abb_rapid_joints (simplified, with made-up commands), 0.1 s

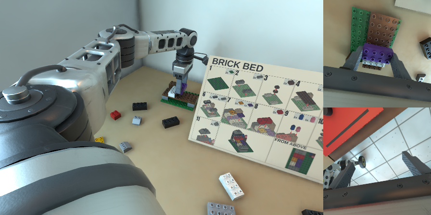R joints 91 1 81 87 89 99 92, 378 -530 184, 0 0 -100, 0 -100 0, 110. L joints 85 56 -93 51 92 -83 -67, 512 507 79, -1 0 -100, -88 -48 0, 62. Torso joints 347. Base. Head 54 40. Camera 89 69 469, 44 62 -65, 81 -58 0
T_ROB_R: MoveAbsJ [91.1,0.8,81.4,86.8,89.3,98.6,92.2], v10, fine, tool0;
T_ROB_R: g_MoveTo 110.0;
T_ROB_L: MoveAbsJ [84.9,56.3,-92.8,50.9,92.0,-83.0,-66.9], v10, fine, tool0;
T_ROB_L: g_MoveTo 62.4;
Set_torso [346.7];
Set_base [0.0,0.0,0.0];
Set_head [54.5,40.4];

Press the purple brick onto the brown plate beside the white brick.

T_ROB_L: MoveAbsJ [83.4,56.1,-92.7,50.6,92.0,-81.7,-67.0], v80, fine, tool0;
T_ROB_L: g_MoveTo 52.4;
Set_base [0.1,0.0,0.0];
